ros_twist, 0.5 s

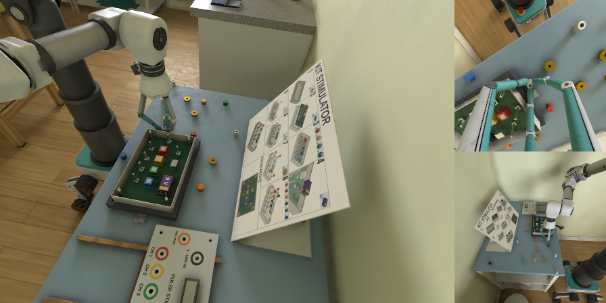R 391 -159 24, 0 0 -100, 87 50 0, 9, tips 0 -11 199, 9 5 198, -10 6 199. Base. Camera 627 -631 557, -4 62 -78, 98 16 8

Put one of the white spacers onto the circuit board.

twist: {linear: {x: -0.002, y: -0.026, z: 0.093}, angular: {x: 0.00, y: 0.00, z: 0.07}}
gripper: {position: 0.000}
thumb: {thumb_x: 0.000, thumb_y: 0.000, thumb_z: 0.000}
index: {index_x: 0.000, index_y: -0.002, index_z: 0.000}
middle: {middle_x: 0.000, middle_y: 0.000, middle_z: 0.000}
cmd_vel: {linear: {x: 0.000, y: 0.000}, angular: {z: 0.000}}
